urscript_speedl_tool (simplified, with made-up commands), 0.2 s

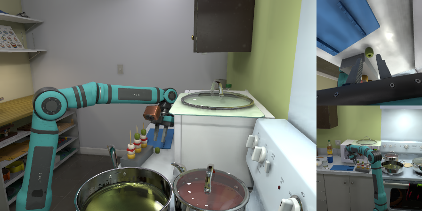R -2 428 1068, -20 91 -37, 88 0 -48, 33. Base. Camera 491, 0 23 97, 100 2 0

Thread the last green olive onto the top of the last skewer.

speedl(in_tool([0.002, 0.002, 0.014, 0.00, 0.00, 0.00]), a=5)
rq_move(180)
set_base([0.000, 0.000, 0.00])
